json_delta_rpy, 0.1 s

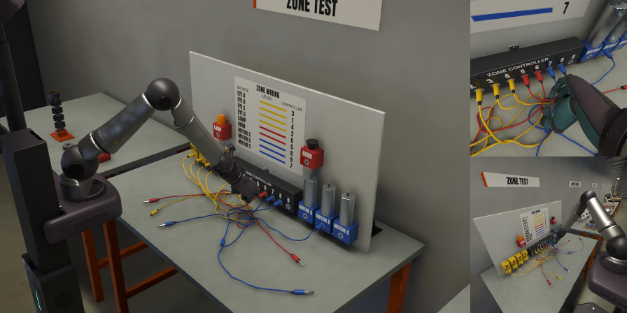R 608 -146 90, 14 48 -87, 73 -64 -24, 11, tips 17 28 107, 17 66 108, 7 43 74, -10 41 65, -21 39 59. Base. Camera -448 -1404 1077, 56 69 -45, 77 -64 -2

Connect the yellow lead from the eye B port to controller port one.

{"arm": {"position": {"x": -9.3, "y": 10.1, "z": 0.4}, "rotation": {"roll": -0.6, "pitch": -0.2, "yaw": 6.7}, "grip": 0.11, "ring": {"ring_x": 0.0, "ring_y": 0.0, "ring_z": 0.9}}}
